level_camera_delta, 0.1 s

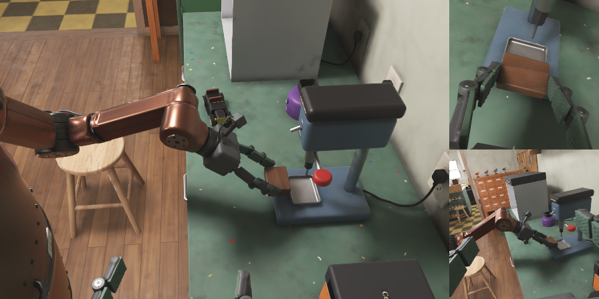R -49 438 232, 18 7 98, 98 -11 -18, 138. L 112 754 644, 76 65 6, 7 1 -100, 74. Camera 853, 0 72 70, 100 -1 0

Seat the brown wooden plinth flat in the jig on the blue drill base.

R499500500 L513504501500500500489
